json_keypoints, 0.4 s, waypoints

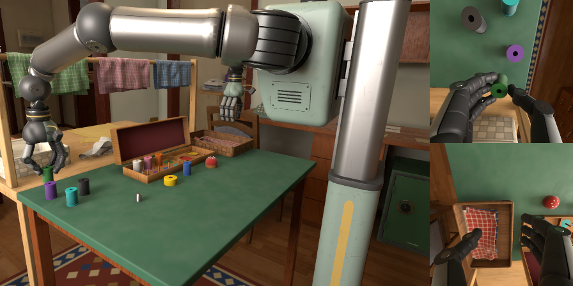R 401 -268 171, -1 1 -100, 1 100 1, 69, tips 0 -44 145, 23 43 146, 0 43 147, -23 43 146. L 677 383 68, 1 -1 -100, 9 100 -1, 24, tips 0 18 144, 23 -16 145, 0 -24 147, -23 -15 145. Base. Camera -148 809 389, 49 -83 -27, -85 -52 4
{"right": {"points": [401.9, -268.6, 290.5, 400.5, -312.4, 170.3, 401.1, -223.4, 170.8], "thumb": [0.0, -44.1, 144.8], "index": [23.0, 42.6, 146.3], "middle": [0.0, 42.6, 146.6], "ring": [-23.0, 42.6, 146.4]}, "left": {"points": [675.4, 384.6, 187.9, 678.4, 405.2, 67.7, 674.7, 361.4, 68.2], "thumb": [0.0, 18.2, 144.2], "index": [23.0, -16.1, 145.2], "middle": [0.0, -23.5, 147.2], "ring": [-23.0, -15.1, 145.3]}, "base": [0.0, 0.0, 0.000]}

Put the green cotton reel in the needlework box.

{"right": {"points": [401.9, -268.9, 290.5, 400.4, -313.0, 170.3, 401.1, -223.2, 170.8], "thumb": [0.0, -44.4, 144.8], "index": [23.0, 42.7, 146.4], "middle": [0.0, 42.7, 146.6], "ring": [-23.0, 42.7, 146.4]}, "left": {"points": [639.2, 339.5, 228.4, 641.9, 351.3, 108.1, 639.4, 322.2, 108.8], "thumb": [0.0, 16.7, 144.1], "index": [23.0, -16.8, 146.1], "middle": [0.0, -17.2, 145.6], "ring": [-23.0, -15.8, 145.8]}, "base": [-0.1, 0.0, 0.000]}
